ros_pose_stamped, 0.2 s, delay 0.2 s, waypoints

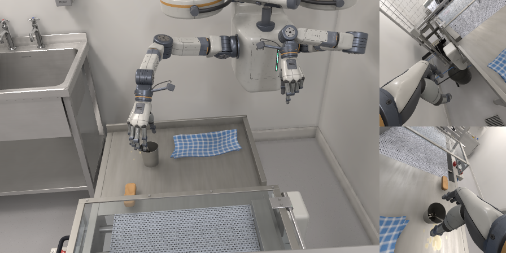R 492 -507 1008, 3 9 -100, 94 -34 0, 91, tips 15 -7 124, 21 97 127, 4 101 125, -12 101 122, -27 97 106. L 401 6 1096, 0 -1 -100, -100 0 0, 32, tips 15 -14 125, 15 -80 125, 6 -44 74, -10 -40 66, -21 -39 60. Camera 1611 -376 1837, -82 2 -58, 5 100 -5
right_pose: {position: {x: 0.4916, y: -0.5075, z: 1.0077}, orientation: {x: -0.819, y: -0.572, z: -0.035, w: 0.027}}
right_gripper: {position: 0.0912}
right_thumb: {thumb_x: 0.0148, thumb_y: -0.0074, thumb_z: 0.1243}
right_index: {index_x: 0.0205, index_y: 0.0969, index_z: 0.1268}
right_middle: {middle_x: 0.0041, middle_y: 0.1006, middle_z: 0.1252}
right_ring: {ring_x: -0.0121, ring_y: 0.1012, ring_z: 0.1216}
right_little: {little_x: -0.0274, little_y: 0.0969, little_z: 0.1061}
left_pose: {position: {x: 0.4008, y: 0.0057, z: 1.0958}, orientation: {x: 0.709, y: -0.706, z: 0.002, w: 0.004}}
left_gripper: {position: 0.0323}
left_thumb: {thumb_x: 0.0148, thumb_y: -0.0144, thumb_z: 0.1246}
left_index: {index_x: 0.0148, index_y: -0.0798, index_z: 0.1252}
left_middle: {middle_x: 0.0064, middle_y: -0.0437, middle_z: 0.0741}
left_ring: {ring_x: -0.0098, ring_y: -0.0402, ring_z: 0.0659}
left_little: {little_x: -0.0213, little_y: -0.0392, little_z: 0.0598}

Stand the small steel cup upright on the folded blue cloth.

right_pose: {position: {x: 0.4916, y: -0.5075, z: 0.9977}, orientation: {x: -0.816, y: -0.576, z: -0.036, w: 0.025}}
right_gripper: {position: 0.0913}
right_thumb: {thumb_x: 0.0148, thumb_y: -0.0071, thumb_z: 0.1244}
right_index: {index_x: 0.0208, index_y: 0.1014, index_z: 0.1252}
right_middle: {middle_x: 0.0040, middle_y: 0.0997, middle_z: 0.1256}
right_ring: {ring_x: -0.0120, ring_y: 0.1014, ring_z: 0.1216}
right_little: {little_x: -0.0277, little_y: 0.1001, little_z: 0.1047}
left_pose: {position: {x: 0.4001, y: 0.0058, z: 1.0945}, orientation: {x: 0.709, y: -0.705, z: 0.002, w: 0.003}}
left_thumb: {thumb_x: 0.0147, thumb_y: -0.0146, thumb_z: 0.1246}
left_index: {index_x: 0.0146, index_y: -0.0803, index_z: 0.1251}
left_middle: {middle_x: 0.0064, middle_y: -0.0434, middle_z: 0.0739}
left_ring: {ring_x: -0.0098, ring_y: -0.0402, ring_z: 0.0660}
left_little: {little_x: -0.0211, little_y: -0.0393, little_z: 0.0600}
